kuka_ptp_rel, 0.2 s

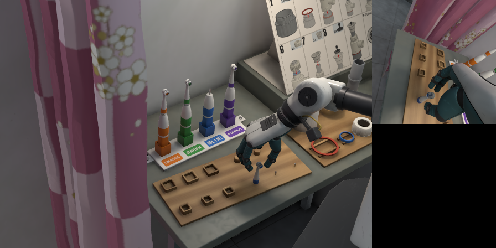R joints -8 45 93 -110 56 133, 378 -296 874, 0 0 -100, 77 63 0, 28, tips 15 25 124, 24 68 125, 6 69 125, -10 40 66, -21 39 59. Torso joints 444. Base. Camera -25 711 1930, 39 -64 -66, -84 -55 4

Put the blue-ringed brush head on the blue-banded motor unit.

PTP_REL {A1 0.22, A2 -2.68, A3 -3.25, A4 -0.61, A5 -0.94, A6 -3.61}
GRIP(28.7)
